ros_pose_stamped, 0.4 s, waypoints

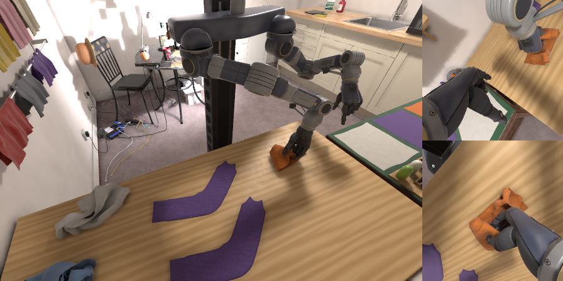R 433 32 822, 16 -85 -50, -9 49 -87, 11, tips 16 36 123, 21 61 124, 4 62 124, -12 59 122, -28 60 110. L 424 320 924, 0 0 -100, -85 52 0, 70, tips 15 12 123, 15 -103 125, 6 -43 74, -10 -40 66, -22 -39 60. Base. Camera 836 -507 1449, -67 31 -67, 44 90 -3
right_pose: {position: {x: 0.4329, y: 0.0320, z: 0.8220}, orientation: {x: -0.078, y: 0.863, z: -0.498, w: 0.045}}
right_gripper: {position: 0.0106}
right_thumb: {thumb_x: 0.0157, thumb_y: 0.0359, thumb_z: 0.1232}
right_index: {index_x: 0.0211, index_y: 0.0608, index_z: 0.1245}
right_middle: {middle_x: 0.0040, middle_y: 0.0623, middle_z: 0.1242}
right_ring: {ring_x: -0.0124, ring_y: 0.0586, ring_z: 0.1219}
right_little: {little_x: -0.0277, little_y: 0.0603, little_z: 0.1096}
left_pose: {position: {x: 0.4242, y: 0.3197, z: 0.9236}, orientation: {x: -0.489, y: 0.872, z: -0.001, w: 0.001}}
left_gripper: {position: 0.0703}
left_thumb: {thumb_x: 0.0146, thumb_y: 0.0124, thumb_z: 0.1229}
left_index: {index_x: 0.0153, index_y: -0.1027, index_z: 0.1247}
left_middle: {middle_x: 0.0061, middle_y: -0.0433, middle_z: 0.0742}
left_ring: {ring_x: -0.0101, ring_y: -0.0399, ring_z: 0.0659}
left_little: {little_x: -0.0216, little_y: -0.0393, little_z: 0.0597}
base: {forward: 0.0000, left: 0.0000, turn_left: 0.000}

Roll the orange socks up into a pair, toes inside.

right_pose: {position: {x: 0.4326, y: 0.0325, z: 0.8233}, orientation: {x: -0.077, y: 0.863, z: -0.498, w: 0.044}}
right_gripper: {position: 0.0159}
right_thumb: {thumb_x: 0.0152, thumb_y: 0.0304, thumb_z: 0.1243}
right_index: {index_x: 0.0212, index_y: 0.0643, index_z: 0.1252}
right_middle: {middle_x: 0.0040, middle_y: 0.0653, middle_z: 0.1253}
right_ring: {ring_x: -0.0124, ring_y: 0.0652, ring_z: 0.1219}
right_little: {little_x: -0.0272, little_y: 0.0668, little_z: 0.1096}
left_pose: {position: {x: 0.4242, y: 0.3189, z: 0.9239}, orientation: {x: -0.494, y: 0.870, z: -0.001, w: 0.001}}
left_gripper: {position: 0.0702}
left_thumb: {thumb_x: 0.0146, thumb_y: 0.0124, thumb_z: 0.1231}
left_index: {index_x: 0.0151, index_y: -0.1056, index_z: 0.1238}
left_middle: {middle_x: 0.0061, middle_y: -0.0433, middle_z: 0.0741}
left_ring: {ring_x: -0.0102, ring_y: -0.0400, ring_z: 0.0664}
left_little: {little_x: -0.0212, little_y: -0.0392, little_z: 0.0602}
base: {forward: 0.0001, left: 0.0001, turn_left: 0.000}
